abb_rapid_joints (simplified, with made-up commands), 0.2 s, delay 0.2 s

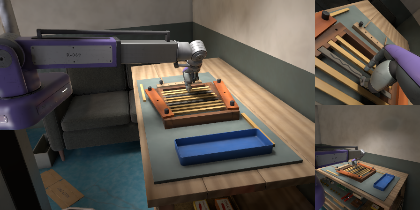R joints -26 83 197 37 -78 -86, 609 399 78, 0 0 -100, -27 96 0, 2, tips 15 32 122, 16 63 122, 6 36 86, -8 32 79, -18 32 71. Torso joints 686. Base. Camera 663 -749 521, -16 90 -41, 99 14 -7
MoveAbsJ [-26.1,82.7,197.0,37.2,-78.0,-86.0], v10, fine, tool0;
g_MoveTo 2.1;
Set_thumb [14.6,32.3,122.1];
Set_index [15.7,62.9,121.9];
Set_middle [6.4,36.0,86.4];
Set_ring [-8.3,31.7,78.6];
Set_little [-18.0,32.2,70.6];
Set_torso [686.1];
Set_base [0.0,0.0,0.0];

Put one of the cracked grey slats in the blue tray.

MoveAbsJ [-26.1,80.9,198.4,37.5,-76.2,-87.3], v50, fine, tool0;
g_MoveTo 1.6;
Set_thumb [14.7,32.8,121.6];
Set_index [15.7,63.1,122.0];
Set_middle [6.4,36.2,86.9];
Set_ring [-8.3,31.6,78.2];
Set_little [-17.8,32.9,70.6];
Set_base [0.0,0.1,0.0];
